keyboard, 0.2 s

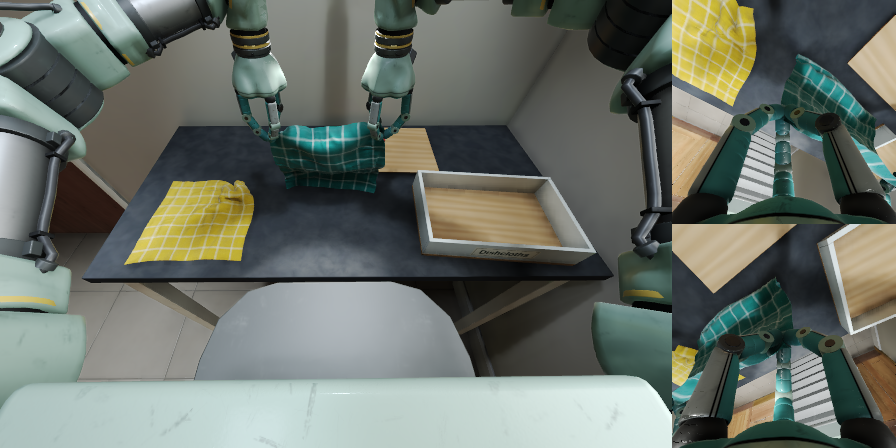R 98 309 461, 4 100 -3, 44 -5 -89, 3, tips 0 -10 144, 7 4 144, -8 4 144. L -142 309 460, -3 100 -4, 43 5 90, 0, tips 0 9 148, 7 -4 149, -5 -5 147. Base. Camera 1279, 0 81 58, 100 0 0

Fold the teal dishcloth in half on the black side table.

R> f25 s28 x3 L> d1 f26 s28 z10
